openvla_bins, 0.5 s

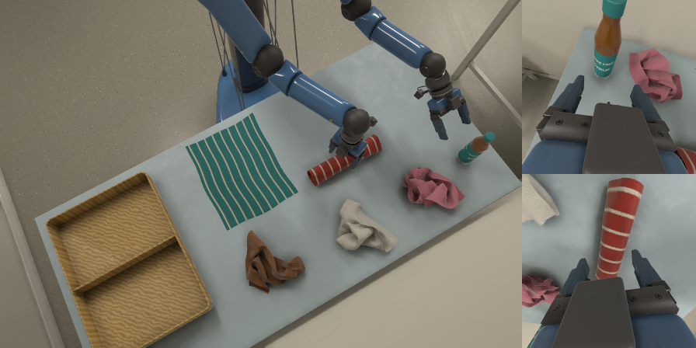R 272 -57 1309, 4 38 92, -77 -58 27, 80. L 626 -149 1292, 47 81 35, -83 54 -15, 87. Base. Camera 1318, -4 -31 -95

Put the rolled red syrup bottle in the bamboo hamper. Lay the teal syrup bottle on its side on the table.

128 126 129 141 148 177 228 147 142 122 118 135 125 228 128 128 128
